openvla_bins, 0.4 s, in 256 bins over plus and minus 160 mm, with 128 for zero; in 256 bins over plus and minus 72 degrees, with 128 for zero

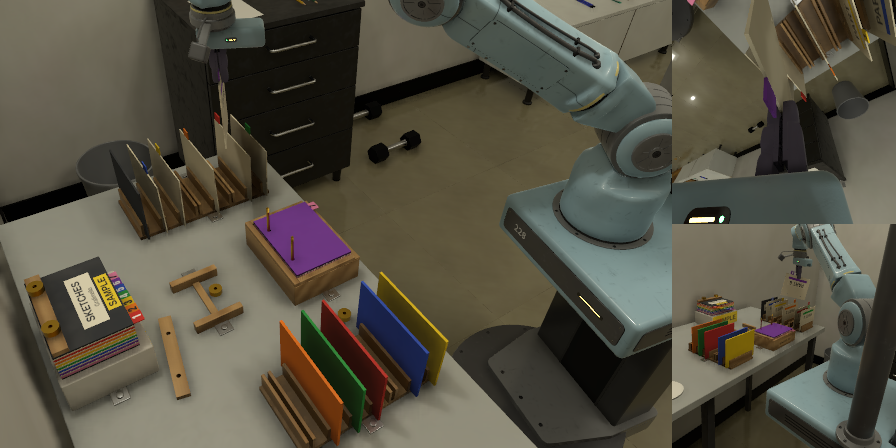R -193 -249 974, -2 72 69, -99 8 -12, 1. Base. Camera 1507, 5 -74 -67

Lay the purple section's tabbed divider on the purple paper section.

149 139 117 103 165 151 0 128 128 128
